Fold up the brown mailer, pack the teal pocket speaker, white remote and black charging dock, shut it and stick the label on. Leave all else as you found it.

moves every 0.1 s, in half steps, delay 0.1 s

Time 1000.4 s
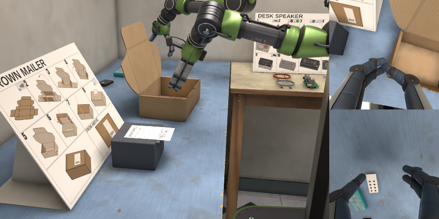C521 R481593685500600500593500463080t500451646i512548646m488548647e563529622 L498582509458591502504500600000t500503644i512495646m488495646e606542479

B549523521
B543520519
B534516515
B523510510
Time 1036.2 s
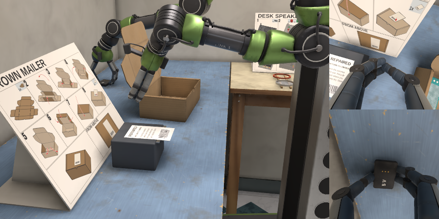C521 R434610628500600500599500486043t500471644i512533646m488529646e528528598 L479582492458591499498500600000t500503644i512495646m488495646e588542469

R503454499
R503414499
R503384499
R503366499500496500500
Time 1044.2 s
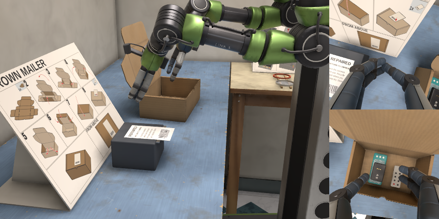C521 R506582553459591499499500600063t500459645i512540646m488539646e613534587 L479582492458591499498500600000t500503644i512495646m488495646e588542469

hold
hold
hold
B497500497
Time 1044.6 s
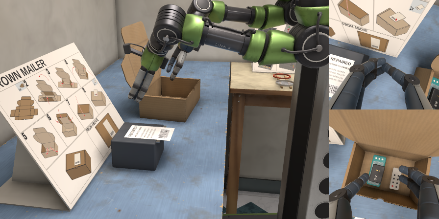C521 R506582553458591499498500600063t500459645i512540646m488539646e614534587 L479582492458591499498500600000t500503644i512495646m488495646e588542469

B487502489
B473504478
B459506468
B449507460
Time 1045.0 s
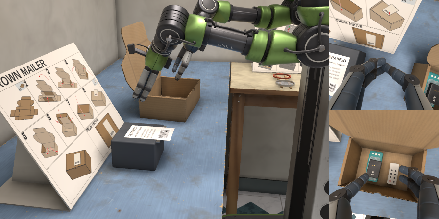C521 R517582557458591502504500600063t500459645i512540646m488539646e628534585 L486582498458591502504500600000t500503644i512495646m488495646e595542468

B442508453
B439509450
B440510451
B444509454
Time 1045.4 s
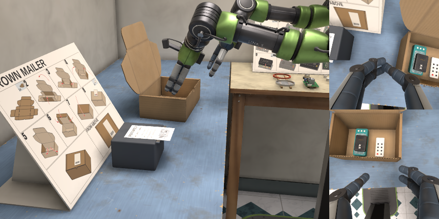C521 R553582564458591508520500598063t500459645i512540646m488539646e661534576 L513581511458590508520500598000t500503644i512495646m488495646e612542465

B452507460
B463505469
R496502503500500500500 B476504480
B489502491
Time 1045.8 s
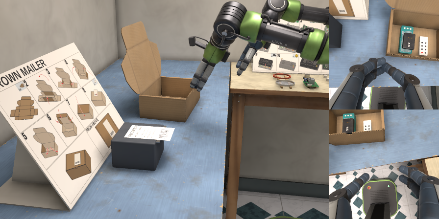C521 R571581565459590512528500596063t500459645i512540646m488539646e682534567 L527581516459590512528500596000t500503644i512495646m488495646e623542461

hold
hold
R497500501
hold
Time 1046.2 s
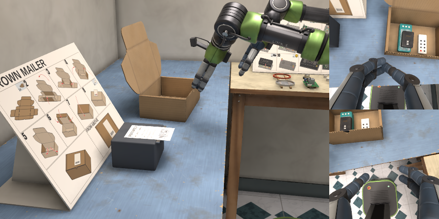C521 R569582566460591511528500596063t500459645i512540646m488539646e683534567 L525582516460591512528500596000t500503644i512495646m488495646e623542461

hold
hold
hold
hold
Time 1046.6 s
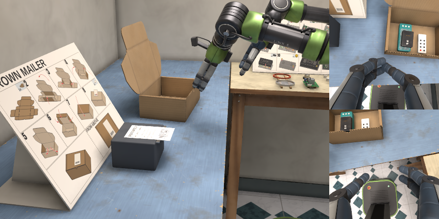C521 R570582566459591512528500596063t500459645i512540646m488539646e683534567 L526582516459591512528500596000t500503644i512495646m488495646e623542461

hold
R487494500504494500500t500492500i500508500m500509500 L482494495503506504500t500503501i500497500m500497500
R474486498511488501500t500485500i500515500m500515500 L463486489504512509500t500519503i500483502m500483502
R452476497520478501500t500487500 L431474481508520515500t500530503i500474502m500470502
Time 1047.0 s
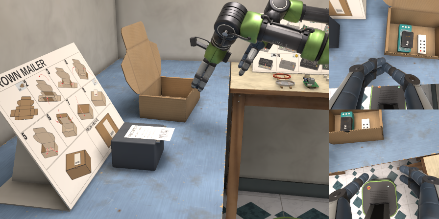C521 R568581566459590512525498597078t500452646i512546647m488547647e681535567 L523581515458590514530499595000t500508645i512491647m488491647e622542462

R434470496526472502500i500508500 L406468477512526520500t500531501i500471501m500467501
R422466497529468502500 L390464473513530523500t500525499i500475499m500476499
R418464497530466503500 L384462470514532525500
R418462497530464503500 L383460469513534527500
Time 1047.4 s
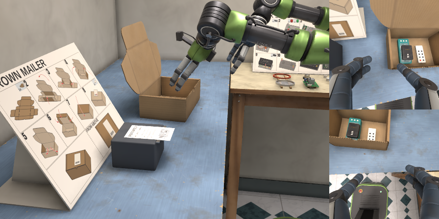C521 R556576566455587519509483598092t500445645i512554647m488554646e668539571 L507576512451583527545497589065t500542646i512460647m488459647e610542466

R418462497530464503500 L387460469514532525500
R418460497530464503500 L403464473513528523500
R420462496532464504500 L424470480508522518500
R420460498532464504500 L455482487505514512500
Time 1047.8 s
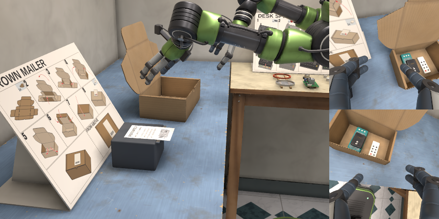C521 R541569565449582525487464592092t500445645i512554647m488554646e651542571 L488569508446573542561498580070t500544646i512457647m488457647e594541466

R420462498532464504500 L478490495
R420460498530466503500
R420462498530466503500
R420462498530464503500
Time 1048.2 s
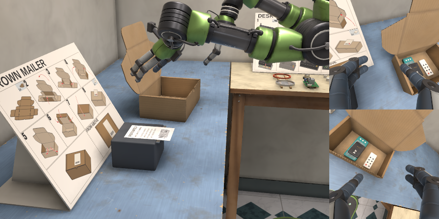C521 R529564565443578528472450582092t500445645i512554647m488554646e636542570 L486569508446572544562499578070t500544646i512457647m488457647e591540466

R420462498530464503500 L503498499
R420462498530464503500
R420462498532464504500
R420462498532464504500
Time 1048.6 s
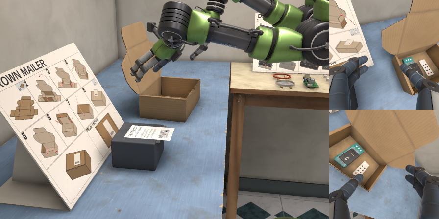C521 R515558565437572528457437565092t500445645i512554647m488554646e622540569 L486569508446572544562499579070t500544646i512457647m488457647e591540466

R420462498532464504500
R419462500530466503500
R419462500530466503500
R420462501530464503500 L502498501
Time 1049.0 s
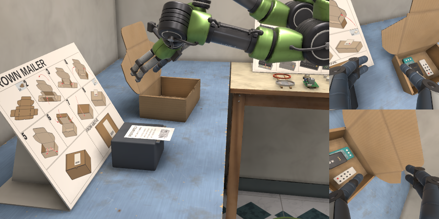C521 R501552565430566527447427543092t500445645i512554647m488554646e610536567 L486569507446572544562499579070t500544646i512457647m488457647e591540466

R423462500529464504500
R435466499525470504500
R448472500520476504500
R469482499
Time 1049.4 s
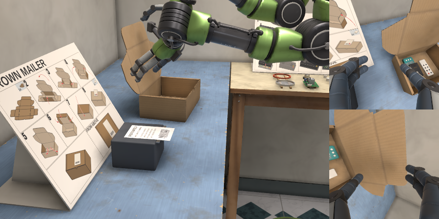C521 R489547565424561524443421521092t500445645i512554647m488554646e600532566 L486569508446572544562499579070t500544646i512457647m488457647e591540466

hold
R497496501
R502498501502500501500
hold
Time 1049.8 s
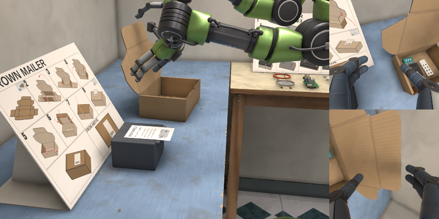C521 R487546565423560523443420518092t500445645i512554647m488554646e599531565 L486569508446572544562499579070t500544646i512457647m488457647e591540466

hold
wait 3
R504498502 L504496502
hold
hold
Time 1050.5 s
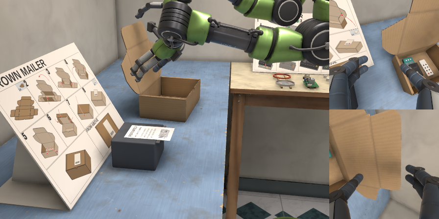C521 R487546565423560523443420517092t500445645i512554647m488554646e599531565 L486568508446572544562499579070t500544646i512457647m488457647e591540466

L504498502
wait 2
R494502503
R481506506
R466510509
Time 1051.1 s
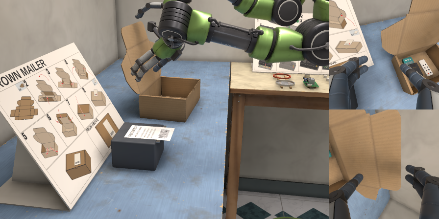C521 R486546565423560523443420517092t500445645i512554647m488554646e598530565 L487568508446572544562499579070t500544646i512457647m488457647e592540466

R454514510500498500500
R444516511
R447520510
R467532507
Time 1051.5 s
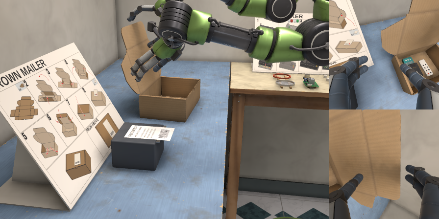C521 R476549567423560523442420517092t500445645i512554647m488554646e592527566 L486568508446572544562499579070t500544646i512457647m488457647e592540466

R493544501499500502500t500501500i500499500m500499500
R515536497504500514500
R529520493507500529500
R533504493511500540500t500505500i500497500m500496500
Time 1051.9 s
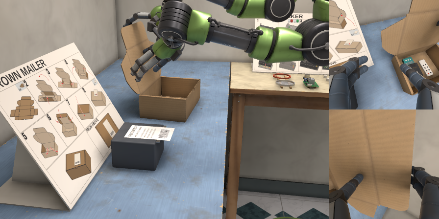C521 R477555567420555524447416515091t500445645i512554647m488554646e596529566 L486568508446572544562499579070t500544646i512457647m488457647e592540466

R536498492512500545500t500509501i500493501m500493501
R536498492513500548500t500515500i500488500m500488500
R536502492513500548500t500520499i500485500m500484500 L502500501
R536506492515500549500t500516499m500487500
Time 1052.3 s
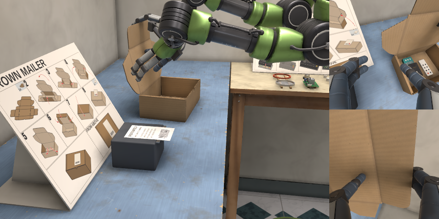C521 R482554565409532527470405509075t500456645i512548647m488548646e611536566 L487568508446572544562499579070t500544646i512457647m488457647e592540466

R533510493515500549500t500513499i500487500m500487500
R533514493515500549500t500503500i500493500m500492500
R536518492513498548500t500495501i500497500m500497500
R541526490511498542500t500488501i500502500m500502500
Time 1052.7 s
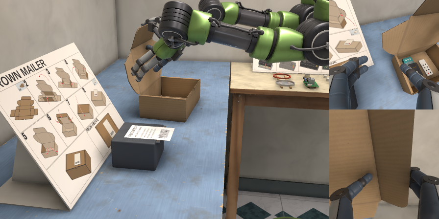C521 R487554564404505529495400501061t500465645i512544647m488544646e623540567 L487569508446572544562499579070t500544646i512457647m488457647e592540466

R547534489511498535500t500490501i500499500m500499500
R548542487506500526500t500492500i500497500m500497500
R545546488505500516500t500501500i500498500m500498500
R537550490t500515498i500490500m500490500
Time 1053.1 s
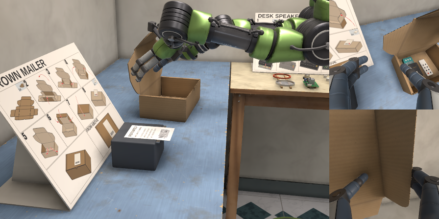C521 R494559562405488528512401497075t500456646i512547646m488547646e632542568 L487568508446572544562499579070t500544646i512457647m488457647e591540466

R528548494502500505500t500522496i500485499m500484499
R518546496502500505500t500526493i500478498m500478498
R510546498t500518495m500481498
R507540499501500503500t500487504i500498501m500498501
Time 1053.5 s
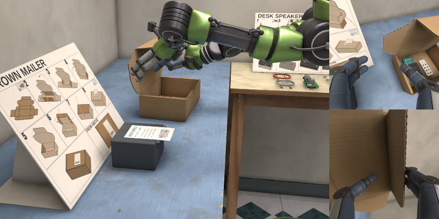C521 R497566561405484528515401496033t500483640i512533646m488533646e634542568 L487568508446572544562499579070t500544646i512457647m488457647e591540466

R502532501
R502520501i500504501m500504501
hold
hold
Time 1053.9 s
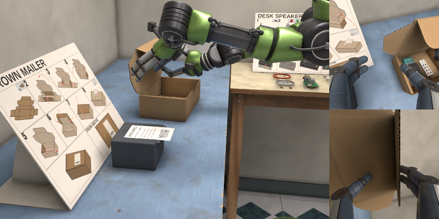C521 R497569561405484528516401496058t500464646i512540647m488540647e634542568 L487569508446572544562499579070t500544646i512457647m488457647e591540466

Ri500496500m500496500
Rm500495500
Ri500494499m500494499
hold
Ri500493499m500493499
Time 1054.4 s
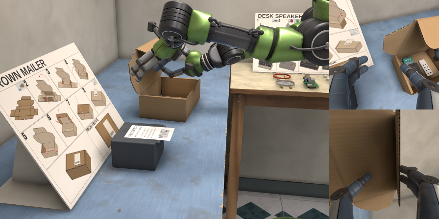C521 R497569561405484528516401496058t500464646i512539647m488539647e634542568 L487569508446572544562499579070t500544646i512457647m488457647e592540466

hold
Ri500493499m500493499
hold
hold
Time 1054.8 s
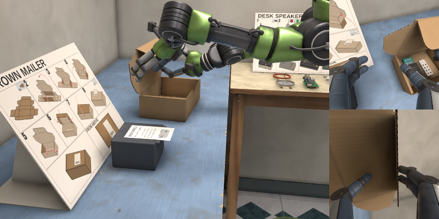C521 R497569561405484528516401496056t500464646i512536646m488536646e634542568 L487569508446572544562499579070t500544646i512457647m488457647e592540466

hold
R507504499
R523506494m500495500
R540508492498500499500t500494500i500501500m500501500
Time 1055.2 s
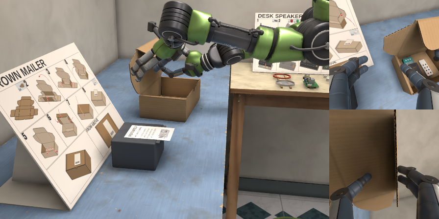C521 R498570561405484528516401496055t500464646i512536646m488536646e634542568 L487569508446572544562499579070t500544646i512457647m488457647e592540466

R555510495490502497500t500492499i500504500m500504500
R559510504481504492500i500505500m500505500
R552506517468506488500t500496500i500504500m500504500
R541502524461506484500i500503500m500502500
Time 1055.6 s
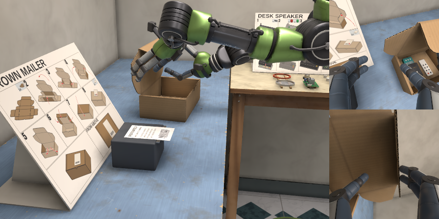C521 R506571561405489530512401504069t500456645i512542646m488542647e642543570 L487568508446572544562499579070t500544646i512457647m488457647e592540466

R533500531455506483500m500501500
R530498532455506483500
R528496533455506483500
R530498532455506483500
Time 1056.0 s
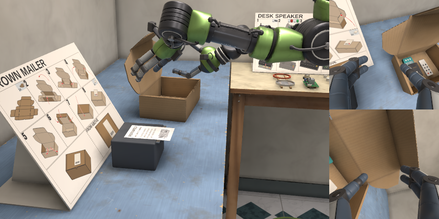C521 R512572566406507534503404529071t500455646i512543646m488543647e648542572 L487569508446572544562499579070t500544646i512457647m488457647e591540466

R529496531453506482500
R530498532452506484500
R526496532452506484500
R521494534455506483500
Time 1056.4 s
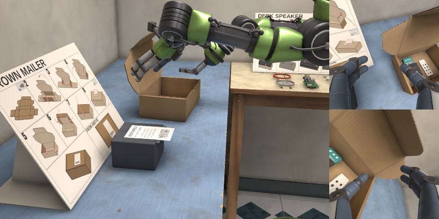C521 R516572571409525533496415553071t500455646i512543646m488543647e652542572 L487568508446572544562499579070t500544646i512457647m488457647e592540466

R510492537455506483500
R501492541455506483500
R494490542453508482500
R491488543453508482500 L503498504
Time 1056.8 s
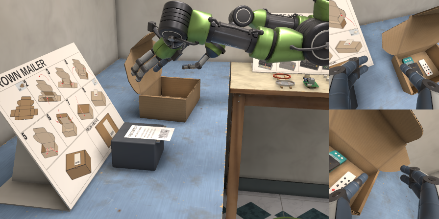C521 R517571578414544527490435576071t500455646i512543646m488543647e650542571 L487569508446572544562499579070t500544646i512457647m488457647e591540466

R489488542453508482500 L506498514
R490488544455506483500 L509498525
R490490544455506483500 L512498533
R490490544455506483500 L512500533500498500500
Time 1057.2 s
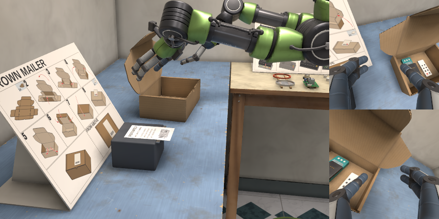C521 R515570585420558516488459590071t500455646i512543646m488543647e642543571 L488568512446572544562499579070t500544646i512457647m488457647e592540466

R490490544455506483500 L508500523
R490490544455506483500
R490490544453506482500 L503498504
R489490542455506483500
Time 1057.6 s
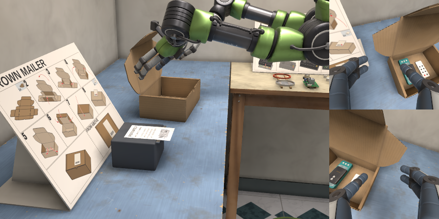C521 R513569592427568502489485598071t500455646i512543646m488543647e633542575 L488569514446572543561499579070t500544646i512457647m488457647e593540467

R492490536463506485500
R495494527472504489500
R499496515
R501498507492502498500
